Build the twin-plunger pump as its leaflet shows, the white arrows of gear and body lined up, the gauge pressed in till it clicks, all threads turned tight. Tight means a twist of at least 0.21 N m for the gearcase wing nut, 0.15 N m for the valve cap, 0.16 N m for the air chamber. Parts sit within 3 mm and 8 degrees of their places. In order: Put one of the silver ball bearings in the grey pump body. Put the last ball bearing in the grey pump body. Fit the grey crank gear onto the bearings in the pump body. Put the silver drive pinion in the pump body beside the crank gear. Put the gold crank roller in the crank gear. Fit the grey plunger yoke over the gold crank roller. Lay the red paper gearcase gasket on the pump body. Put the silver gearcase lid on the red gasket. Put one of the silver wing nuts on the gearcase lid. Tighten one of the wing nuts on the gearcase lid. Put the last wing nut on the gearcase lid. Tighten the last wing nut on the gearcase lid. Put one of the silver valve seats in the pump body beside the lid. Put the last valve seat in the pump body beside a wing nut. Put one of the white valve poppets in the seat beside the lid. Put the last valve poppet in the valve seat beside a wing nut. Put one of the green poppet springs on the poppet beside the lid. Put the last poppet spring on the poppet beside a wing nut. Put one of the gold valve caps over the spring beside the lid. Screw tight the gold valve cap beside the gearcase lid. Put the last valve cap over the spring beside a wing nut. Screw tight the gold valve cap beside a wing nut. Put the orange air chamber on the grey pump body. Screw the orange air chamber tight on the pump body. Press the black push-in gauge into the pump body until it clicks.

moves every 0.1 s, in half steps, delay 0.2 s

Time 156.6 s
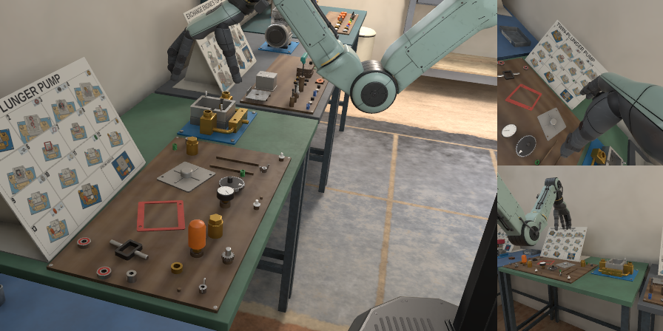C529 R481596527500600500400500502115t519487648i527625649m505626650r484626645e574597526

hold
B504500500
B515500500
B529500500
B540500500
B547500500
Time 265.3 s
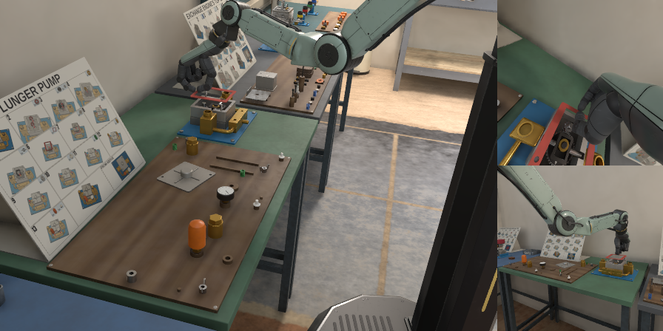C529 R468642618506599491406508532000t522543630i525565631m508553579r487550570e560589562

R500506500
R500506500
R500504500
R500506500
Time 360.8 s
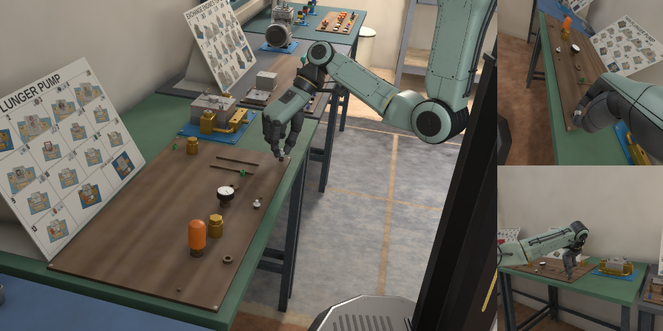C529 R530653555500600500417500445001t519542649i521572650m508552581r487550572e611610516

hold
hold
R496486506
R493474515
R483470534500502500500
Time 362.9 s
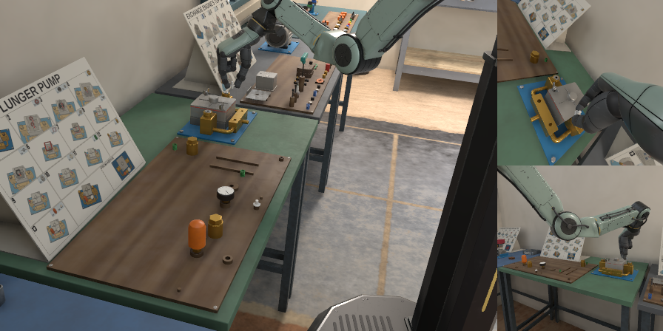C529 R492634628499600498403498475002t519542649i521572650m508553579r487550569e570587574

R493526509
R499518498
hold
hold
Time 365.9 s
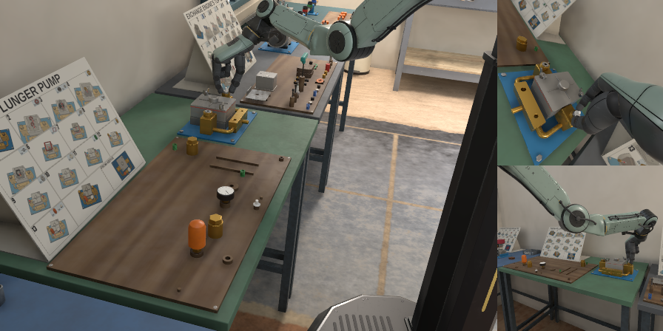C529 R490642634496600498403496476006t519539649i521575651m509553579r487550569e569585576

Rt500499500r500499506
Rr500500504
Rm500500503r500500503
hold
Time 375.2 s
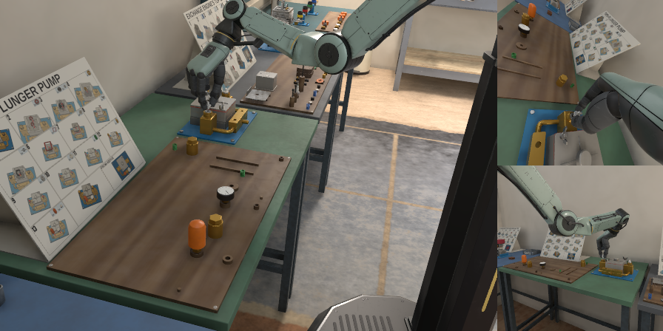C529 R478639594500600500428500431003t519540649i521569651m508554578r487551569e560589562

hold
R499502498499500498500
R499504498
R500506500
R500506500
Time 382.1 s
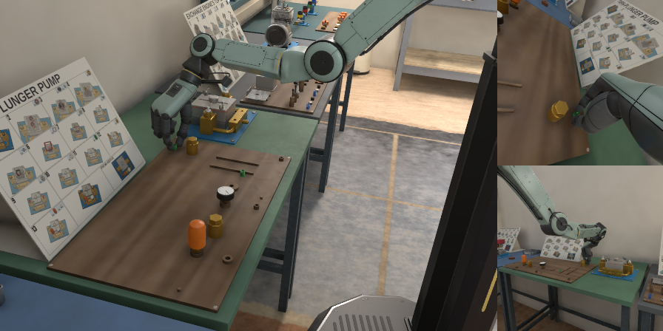C529 R458657564500600500428500431001t519541648i521570650m508553589r487548580e552589549

R502498499i501494498m500500496r500500497
R502492499m500500496r500500497
R500486500m500500496r500500497
R498480501m500500496r500501497
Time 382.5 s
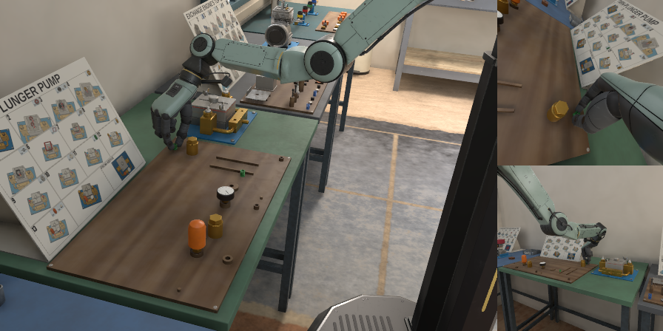C529 R458657564500600500428500431000t519543648i522569650m508552584r487549575e552589549

R500484500m500500496r500501497
hold
Rm500501497r500501497
hold
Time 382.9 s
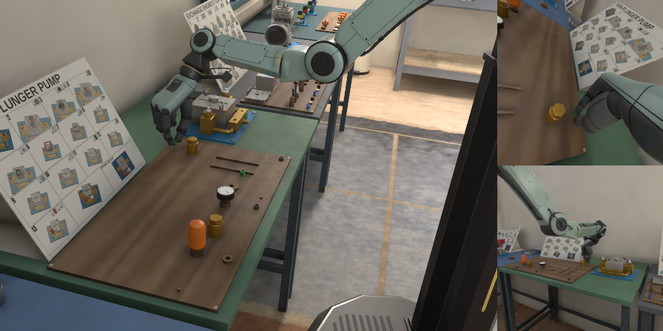C529 R458654564500600500428500431000t519543648i522569650m508552579r487549571e552589549

hold
R501484502m500501499r499502499
R502466506
R508452516500502500500
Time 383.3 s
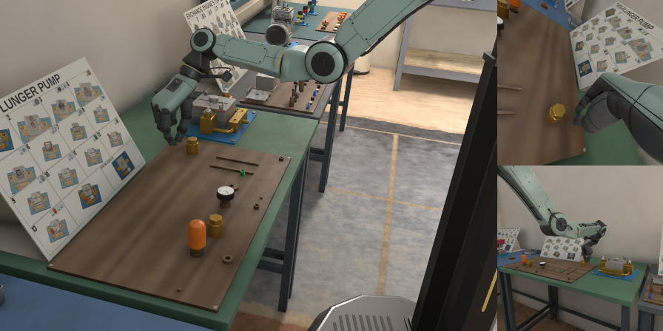C529 R458652564500600500428500431000t519543648i522569650m508554576r487551568e553590549

R516446530
R524446553500506500500
R532448573500510500500
R540454590499512498500
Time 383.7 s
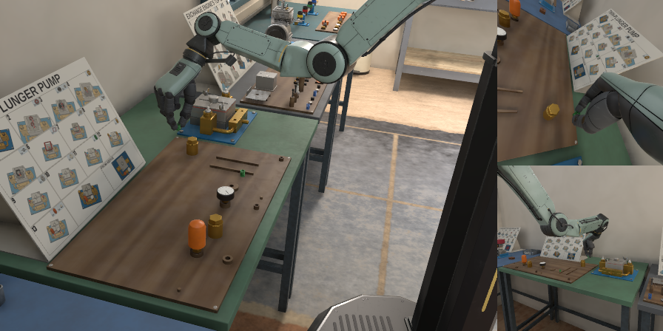C529 R461641571499600500426500433000t519543648i522569650m508554576r486552568e555590551

R544460601499514498500
R546464605498516501500
R546466605500518500500
R546466605499518498500
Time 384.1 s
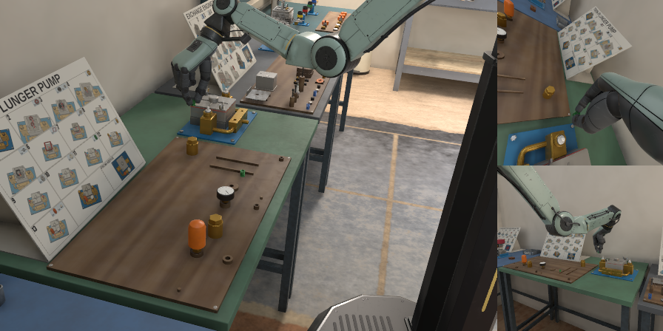C529 R471632592499600499419499441000t519543648i522569650m508554576r486552568e558588561

R546466605499518498500
R546470605502516499500
R545478603502514499500
R543498593500512500500
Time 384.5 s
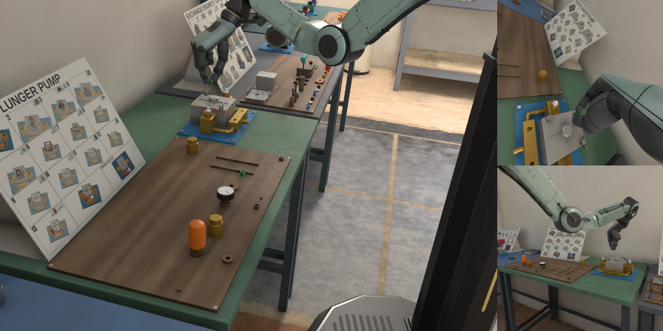C529 R481625615499600499412499452000t519543648i522569650m508554576r486552568e562584571

R536520578500510500500
R522542552502508499500
R510550526
R504546509
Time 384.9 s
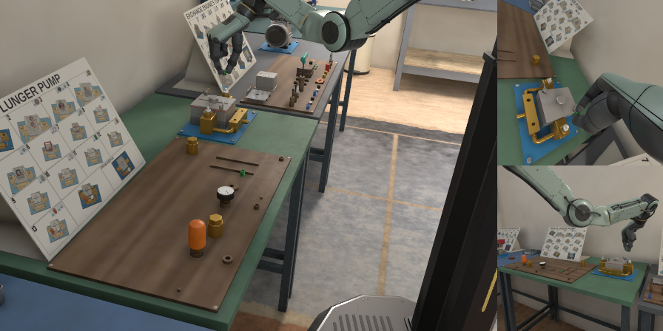C529 R489628632499600499409498460000t519543648i522569650m508554576r486552568e565579580

R500532500
R499516498
hold
R500500500
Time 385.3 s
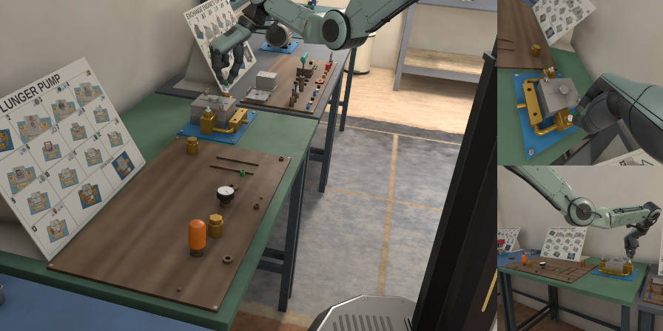C529 R489636633499600499408499460000t519543648i522569650m508554576r486552568e565579581

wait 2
R500502500
R501504497
R501506497
R500508500
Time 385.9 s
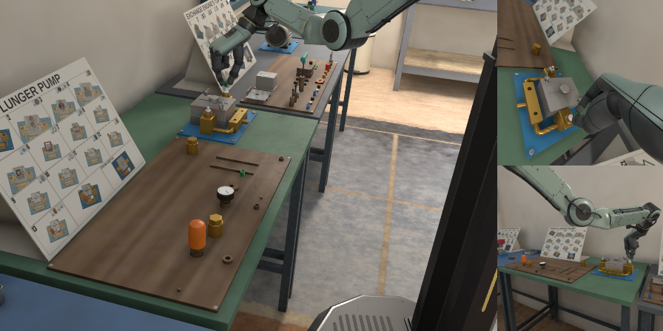C529 R489636633499600500408499460000t519543648i522569650m508554576r486552568e565579580

R500506500
R500504500
R500506500
R500506500
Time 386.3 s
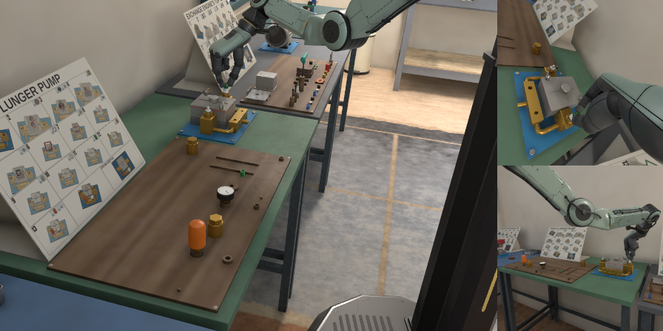C529 R489638633499600500408499460000t519543648i522569650m508554576r486552568e565579580

R500506500
R500506500
R500506500
R500506500
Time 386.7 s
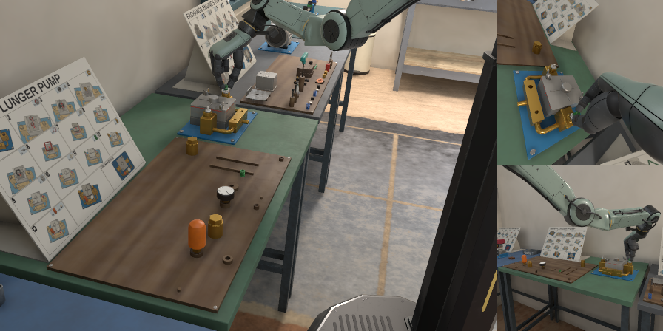C529 R489639633499600500408499460000t519543648i522569650m508554576r486552568e565579580

hold
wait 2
Rt501503499i500497499
Rt500499500i500499500
Ri500501500
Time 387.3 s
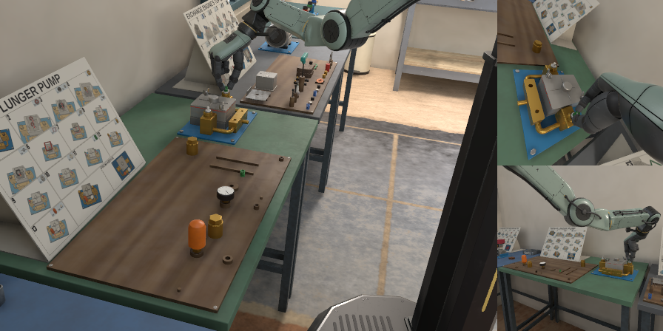C529 R489640633499600500408499460000t519543648i522569650m508554576r486552568e565579580

Ri500501500
Rt500499500i500501500
Ri500502500
Rt500495500i499505500
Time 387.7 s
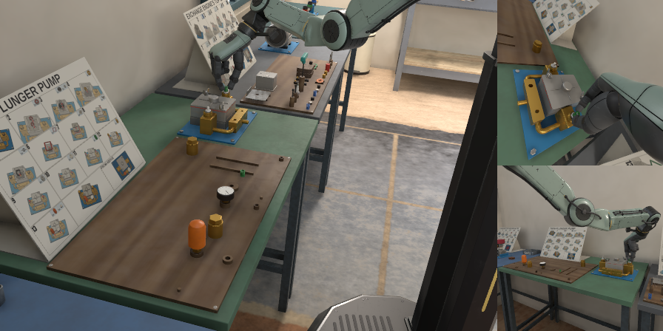C529 R489640633499600500408499460002t519541648i522570650m508554576r486552568e565579580

Rt500496500i499504500
Ri499504500m500498504r500498505
Rm500499504r501497508
Rt501499500i500502500m500499509r501497508
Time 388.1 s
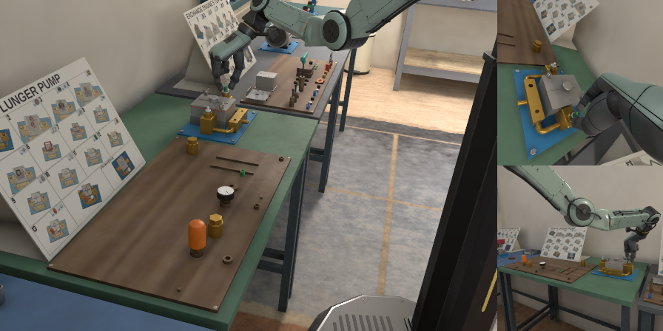C529 R489640633499600500408499460008t519537648i521574650m508554576r486552568e565579580

Rm500500505r500499506
Rr500499504
Rm500500503r500500503
hold
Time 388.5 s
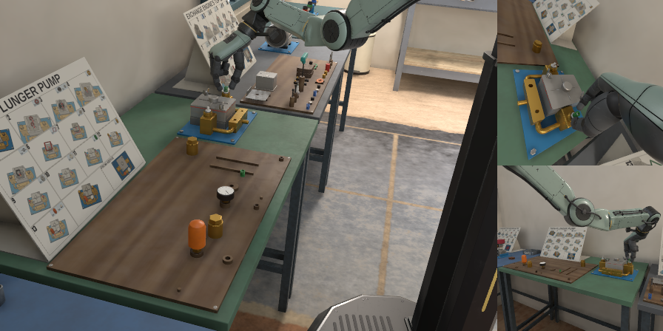C529 R489640633499600500408499460009t520536648i521577650m508552584r486549577e565579580

R499492498r500500501
R501478497m499500503
R503464490
R505456474
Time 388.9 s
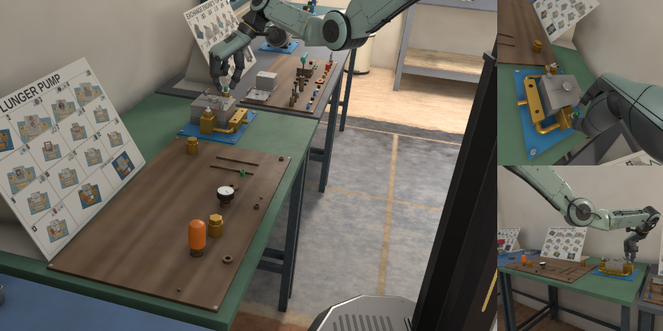C529 R489639633499600500408499460010t520536648i521577650m508552587r487549580e565580580

R506462455500504500500m500500501
R508476437500508500500
R511490421497512499500
R512500408497516499500
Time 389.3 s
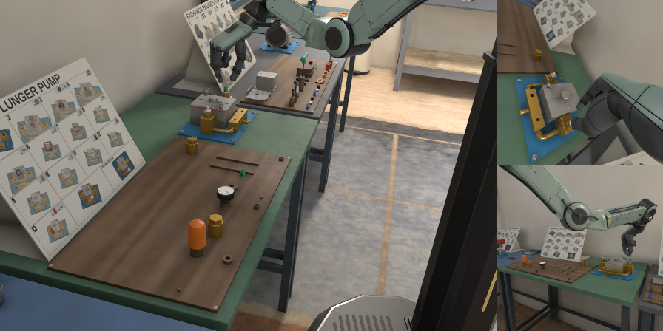C529 R490631628499600500408499461009t520536648i521577650m508552589r487548580e567584575

R516510400497518499500
R517516391499522498500
R517516387500526500500
R516516385498528501500
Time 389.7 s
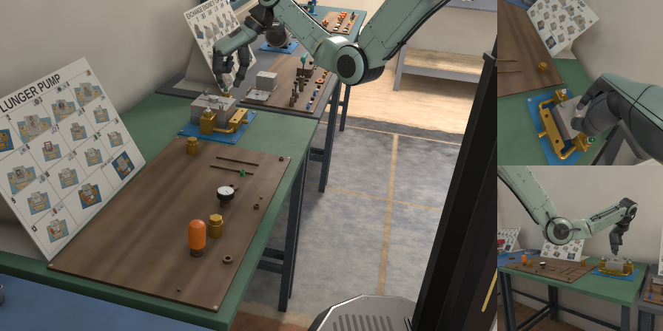C529 R493630609499600500404499472009t520536648i521577650m508552589r487548580e574597559

R516516385497528499500
R517516387497528499500
R518516389500528500500
R517516387500526500500
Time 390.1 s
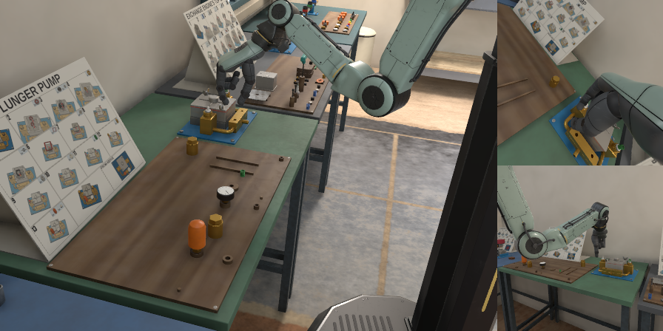C529 R497633584499600500400500493009t520536648i521577650m508552589r487548580e587606538

R517516387498524501500
R516518394498522501500
R515520398498520501500
R514524407497516499500
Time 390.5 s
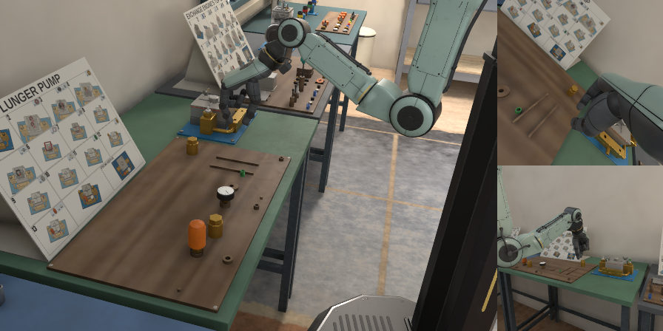C529 R501637556500600500401500515009t520536648i521577650m508552589r487548580e606610521

R511532417499514498500
R508540435500508500500
R507544457498502501500
R504540477
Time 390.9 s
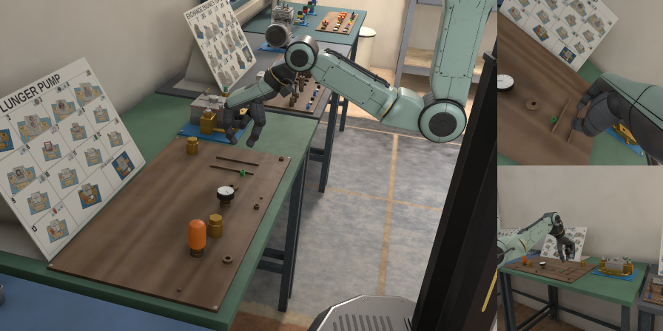C529 R503642539500600501404500527009t520536648i521577650m508552589r487548580e614610519

R503534490
R501520497
hold
R500500500
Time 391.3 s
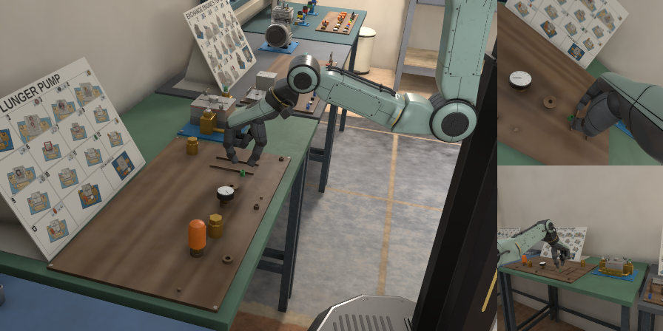C529 R504651532500600500404500528009t520536648i521577650m508552589r487548580e619609519

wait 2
R500506500500502500500
R500514500
R500518500
R500520500
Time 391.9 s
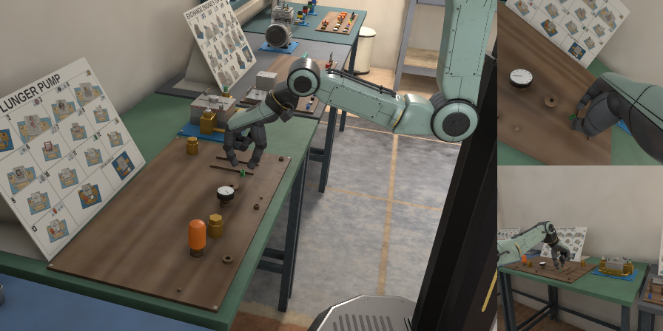C529 R504653532500600500404500529009t520536648i521577650m508552589r487548580e619609519

R500518500
R500514500
R500508500
hold
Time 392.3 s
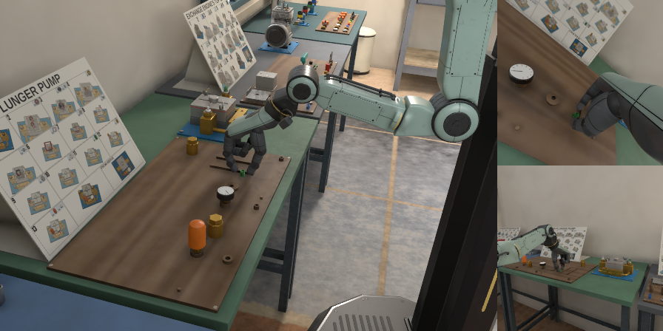C529 R504657532500600500404500529009t520536648i521577650m508552589r487548580e620609519

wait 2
Rt500503500i500497500
Ri500496500
Ri500496500
Rt499503500i500495500
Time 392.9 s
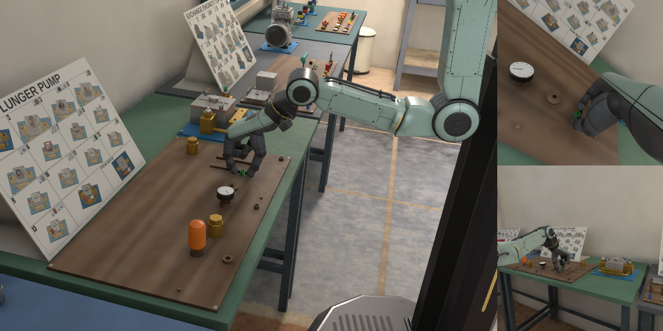C529 R504658532500600500404500529008t520537648i521576650m508552589r487548580e620609519

Ri501496500
Rt500503500i501495500
Rt500503500i500495500
Rt500503500i500495500
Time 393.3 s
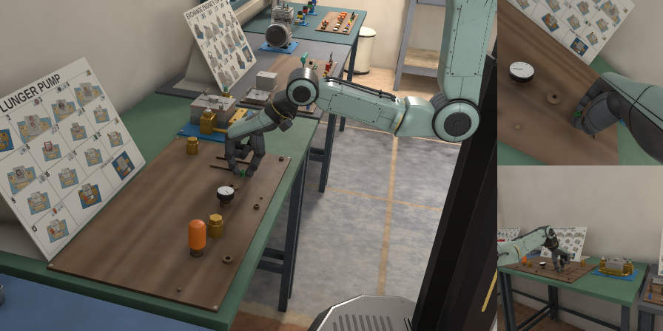C529 R504657532500600500404500529002t519540648i522570650m508552589r487548580e620609519

Rt500502500i500497499
Rt501506498i501494497m500500497r500500497
Rt501507498i501494497m500500496r500500496
Rt501509498i501492498
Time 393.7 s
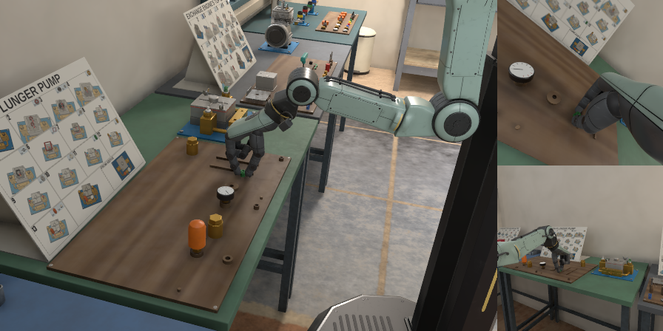C529 R504657532500600500404500529000t519541649i522568651m508552589r487548580e620609519

Rm500500496r500500497
Rm500500496r500500497
R500496500m500500496r500500497
R500492500m500500496r500501497
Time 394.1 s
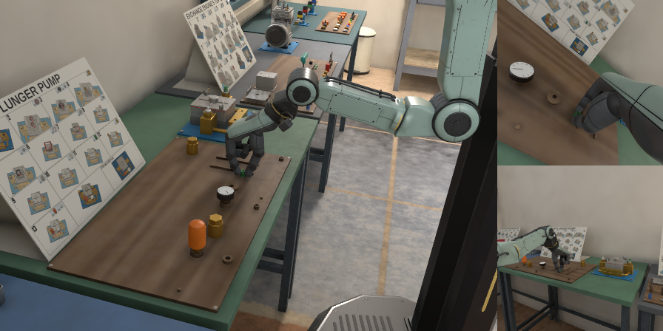C529 R504657532500600500404500529000t519542649i522568651m508552584r487548575e620609519

R500486500m500500496r500501497
R500480500
R500484500m500501497r500501497
hold
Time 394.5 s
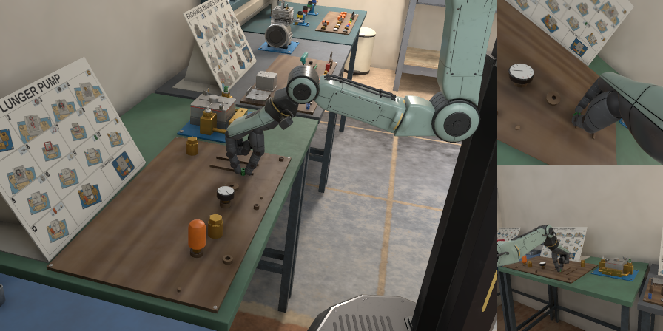C529 R504655532500600500404500529000t519542649i522568651m508552579r487549571e620609519

hold
R498486505m500501499r500501498
R494474513
R487468528
